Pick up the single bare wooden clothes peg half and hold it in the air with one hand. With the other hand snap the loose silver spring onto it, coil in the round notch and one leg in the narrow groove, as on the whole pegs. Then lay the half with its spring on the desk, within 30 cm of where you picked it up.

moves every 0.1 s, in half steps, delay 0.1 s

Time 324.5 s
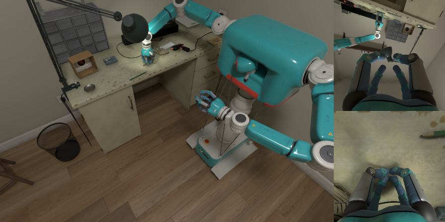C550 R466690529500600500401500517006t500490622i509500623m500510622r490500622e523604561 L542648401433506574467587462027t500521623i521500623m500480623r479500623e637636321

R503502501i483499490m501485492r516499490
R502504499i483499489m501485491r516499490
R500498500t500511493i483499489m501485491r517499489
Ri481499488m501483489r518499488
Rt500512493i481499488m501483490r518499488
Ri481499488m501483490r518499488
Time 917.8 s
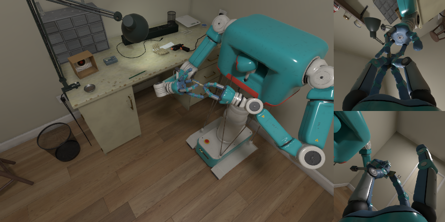C550 R536632407578449464456497410005t500491623i575500622m500509623r425500622e536672485 L547633402410491542496599513003t500508622i505500622m500492623r495500623e646664336

Rt500497500m500503500 Lt502473478i470502474m503535467r530502473
Lt502473478i470502474m503535467r530502473
Lt502473478i470502474m503535467r530502473
Rt500501500 Lt502473478i470502474m503535467r530502473
Rt500501500 Lt502473478i470502474m503535467r530503473
Lt502473478i470502474m503535467r530503473
Lt502473478i470502474m503535467r530503473
R500498504 Lt502473478i470502474m503535467r530503473
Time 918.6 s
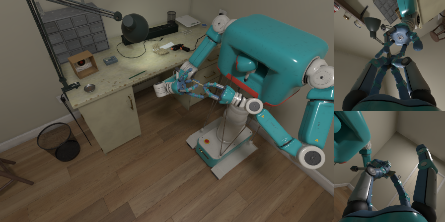C550 R536632407578449464457497410011t500488623i575500622m500513623r425500622e536672484 L546633403410491543496599513003t500508622i505500622m500492623r495500623e646664336

R496498508 Lt502473478i470503474m503535467r530503473
R495498510 Lt502473478i470503474m503535467r530503473
R497496510i501500499r499500499 Lt502473478i470503474m503535467r530503473
R498496507t500499500i510500494r489500494 Lt502473478i470503474m503535467r530503473
R501498504i512500494m500501500r486500492 Lt502473478i470503474m503535467r530503473
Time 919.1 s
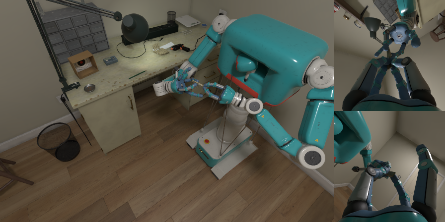C550 R535632409578449464457497410011t500488623i577500621m500513623r423500621e536672486 L547633403410491543496599513003t500508622i505500622m500492623r495500623e646664336

Rt500498500i516500490r486500492 Lt502473478i470503474m503535467r530503473
Ri512500492r490500493 Lt502473478i470503474m503535467r530503473
Ri509500493r492500494 Lt502473477i470503474m503535467r530503473
Rr494500495 Lt502473477i470503474m503535467r530503473
Rr495500496 Lt502473478i470503474m503535467r530503473
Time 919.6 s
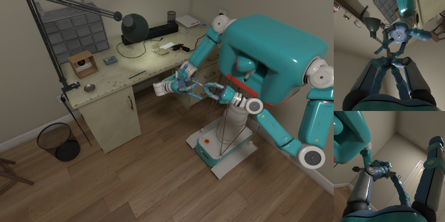C550 R535632409578449464457497410014t500486623i594500610m500514623r407500611e536672486 L547633403410491543496599513003t500508622i505500622m500491623r495500623e646664336

R503496501i502500498 Lt502473478i470503474m503535467r530503473
R505496502 Lt502473478i470503474m503535467r530503473
R508496504 Lt502473478i470503474m503535467r530503473
R508498504 Lt502473478i470503474m503535467r530503473
R507498502 Lt502473478i470503475m503535467r530503474
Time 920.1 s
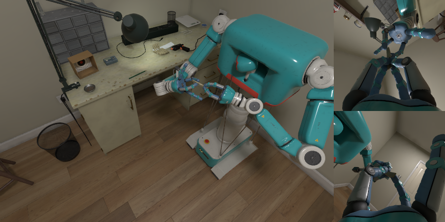C550 R536632409578449464457497410015t500486623i596500608m500515624r403500608e536673486 L547633403410491543496599514003t500508622i505500622m500491623r495500623e646664336

Lt502472476i468502472m503537464r532503471
R506496500m500498499 Lt502469472i465502466m503539458r535502465
R507496502 Lt502470474i466502468m503538460r534502467
R507498502m500497499 Lt502473478i470503475m503535467r530503474
R507498502 Lt502470474i467502469m503538461r534502468
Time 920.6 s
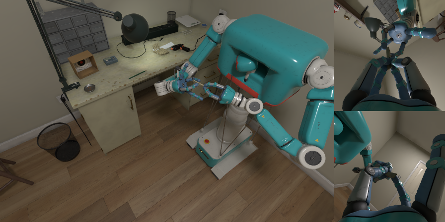C550 R537632409578449464456497410016t500486623i596500608m500515623r403500608e537673487 L547633403410491543496599514003t500508622i505500622m500491623r495500623e646664336

Lt502468470i464502463m503540455r537502462
R504496500 Lt502470474i467502469m503538461r534502468
Rm500496499 Lt502468471i464502463m503540455r537502462
Lt502467467i462502457m502542449r539502456
Lt502467467i462502457m502542449r539502456
Rm500496499 Lt502467468i462502458m502542449r539502456
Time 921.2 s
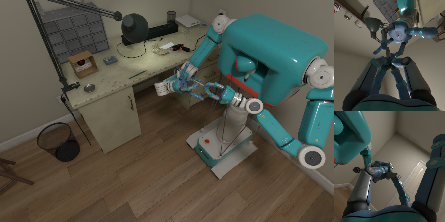C550 R537632409578449464456497410015t500486623i596500608m500514623r403500608e537674487 L547633403410491543496599514003t500508622i505500622m500492623r496500623e646664336

Lt502467468i462502458m502542449r539502456
R500496500 Lt502467469i462502458m502542449r539502456
R493498498 Lt502467469i462502458m502542449r539502456
R493500498 Lt502467469i462502458m502542449r539502456
R496506500 Lt502469472i464502463m502541454r537502461
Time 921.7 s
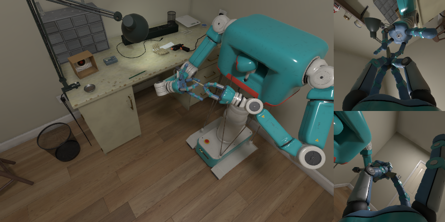C550 R536632409578449464457497410013t500486623i596500608m500512623r403500608e536673486 L546633402410491543496599513003t500508622i505500622m500492623r495500623e646664336

R498516501 Lt502473478i469503473m503537464r532503471
R502526499 Lt502474479i471503475m503535466r530503473
R504528499m500502500 Lt502473478i471503475m503536466r530503473
R506522498 Lt502473478i470503475m503536466r531503473
R504514499 Lt502473478i470503475m503536466r531503473
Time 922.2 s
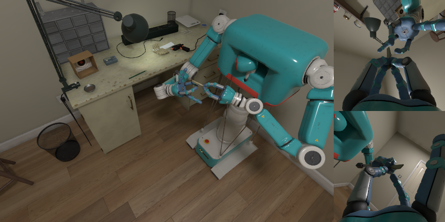C550 R536638408578449464457497410012t500486623i596500608m500512623r403500608e538673486 L546633402410491543496599513003t500508622i505500622m500491623r495500623e646664336

R502504499 Lt502473478i470503475m503536466r531503473
Lt502473478i470503474m503536466r531503473
Lt502473478i470503474m503536466r531503473
Lt502473478i470503474m503536466r531503473
Lt502473478i470503474m503536466r531503473
Lt502473478i470503474m503536466r531503473
Rt500496502i499500502m500504502r502500502 Lt502473478i470503474m503536466r531503473
Rt500481506i493500506m500519506r507500506 Lt502473478i470503474m503536466r531503473
Rt500460505i484500511m500540505r516500511 Lt502473478i470503474m503536466r531503473
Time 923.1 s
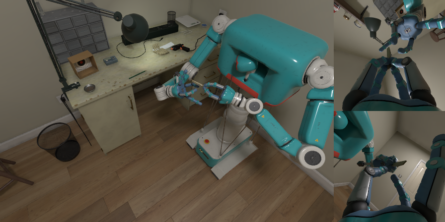C550 R536639408578449464457497410015t500486623i596500608m500514623r404500608e538674486 L547633403410491543496599514003t500508622i505500622m500491623r495500623e646664336

Rt500451500i479500513m500552500r521500513 Lt502473479i470503475m503536466r531503473
Rt500458495i482500510m500544495r518500510 Lt502473479i470503475m503536466r531503473
Lt502473478i470503474m503536466r531503473
Lt502473478i470503475m503536466r531503473
Lt502473478i470503475m503536466r531503473
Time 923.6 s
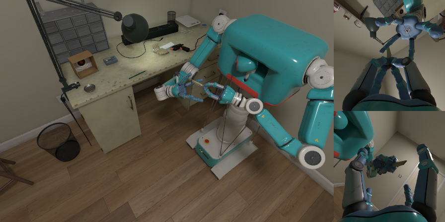C550 R536639408578449464457497410124t500431625i575500622m500568625r425500622e538674486 L547633403410491543496599513003t500508622i505500622m500491623r495500623e646664336

Rt500500499i498500500m500501499r502500500 Li471500475m500535466r530500473
R498494511501498502500t500510499i490500500m500492499r510500500 L500504500495504504500t502473478i470503475m503536466r531503473
R491490527502498506500t500512500i487500500m500488500r512500500 L497512499484508508500t502473478i470503475m503536466r531503473
R490484536504496511500t500512500i488500500m500489500r512500500 L495516498479510508500t502473478i470503475m503536466r531503473
R492478535504494518500t500508500i488500500m500489500r511500500 L495514498479512508500t502473478i470503475m503536466r531503473
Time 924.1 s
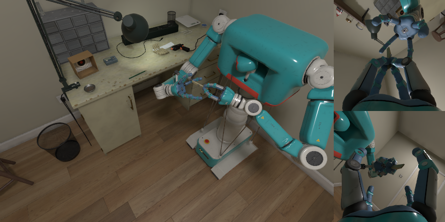C550 R535638412580452464458497409112t500437623i563500623m500563623r437500623e536673489 L546635402412491547493600506003t500508622i505500622m500491623r495500623e646660333

R494476530505492524500t500506500i488500500m500489500r511500500 L495512498482510509500t502473478i470503475m503536466r531503473
R495476527507492530500t500505500i488500500m500489500r511500500 L497512499484508508500t502473478i470503475m503536466r531503473
R497476527509492531500t500505500i488500500m500489500r511500500 L497512499485508506500t502473478i470503475m503536466r531503473
R500476523508492533500t500506500i488500500m500488500r511500500 L497510499485508506500t502473478i470503475m503536466r531503473
R500482517508492533500t500507500i488500500m500488500r512500500 L497508499485508506500t502473478i470503475m503536466r531503473
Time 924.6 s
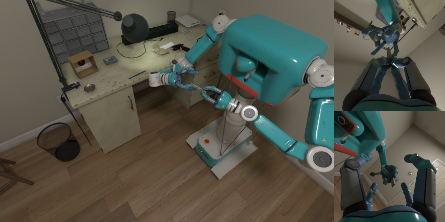C550 R534633420592476468466493406088t500447623i546500623m500548623r452500623e525665494 L545639402417493556486599491003t500508622i505500622m500491623r495500623e645652328

R499484515510494533500t500508500i488500500m500488500r512500500 L497508499487508505500t502473478i470503475m503536466r531503473
R500486513507496531500t500509500i488500500m500488500r512500500 L497508499489506504500t502473478i470503475m503536466r531503473
R500490513507496531500t500509500i488500500m500488500r512500500 L498506501489506506500t502473478i470503475m503536466r531503473
R502492510508496533500t500512500i488500500m500487500r513500500 L498508501489506506500t502473478i470503475m503536466r531503473
R500494506508496533500t500512500i489500500m500488500r512500500 L498506501489506504500t502473478i470503475m503536466r531503473
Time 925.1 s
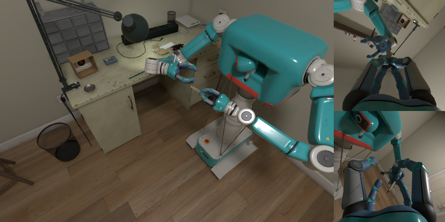C550 R534631423596505472472492404062t500458623i531500623m500533623r467500623e518658495 L544642401421496561481596482003t500508622i505500622m500491623r495500623e644648325

R501496504508498533500t500513500i495500500m500494500r506500500 L497506499491504503500t502473478i470503475m503536466r531503473
R501498502507500531500t500513500i496500500m500495500r505500500e472458510 L497504499491504503500t502473478i470503475m503536466r531503473
R501500502507500531500t500502499i496500499m500496499r504500499e468450516 L500504500491504503500t502473478i470503475m503536466r531503473
R500502500508500533500t500505498i489500496m500489496r511500496 L500504500491504503500t502473478i470503475m503536466r531503473
R504502499506500534500t500502499i499500499m500498499r502500499 L500504500492504503500t502473478i470503475m503536466r531503473
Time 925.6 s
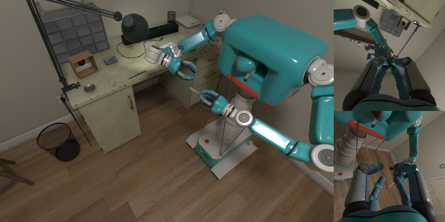C550 R534632424590536475476492403033t500475623i522500623m500522623r478500624e510646497 L543644401424499565476593474003t500508622i505500622m500491623r495500623e642644323

R503504497505502532500t500508498i494500497m500493497r507500497 L500504500492504503500t502473478i470503475m503536466r531503473
R502506495504502533500t500511497i491500496m500490496r510500496 L498502501493504505500t502473478i470503475m503536466r531503473
R502506495504502533500t500499501i502500501m500503501r498500501e484462504 L498502501495504504500t502473478i470503475m503536466r531503473
R504504494504504533500t500501500i498500500m500499500r502500500e482452509 L501502502494504502500t502473478i470503475m503536466r531503473
R504506494502504533500t500496503i509500504m500509504r491500504 L501502502494502502500t502473478i470503475m503536466r531503473
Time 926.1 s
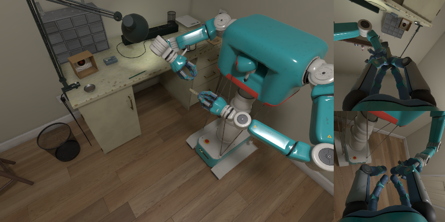C550 R534634423574563476478490403015t500483621i512500619m500512620r488500620e506637497 L542646401427500568472591469003t500508622i505500622m500491623r495500623e640641323

R505508492502504533500e489466500 L500502500494502502500t502473478i470503475m503536466r531503473
R505508492502504533500t500499501r494500502 L500502500496502501500t502473478i470503475m503536466r531503473
R505504492500504534500 L500500500496502501500t502473478i470503475m503536466r531503473
R507504491497504533500 L501500502496502501500t502473478i470503475m503536466r531503473
R509506490497506533500m500501500 L500500500496502501500t502473478i470503475m503536466r531503473
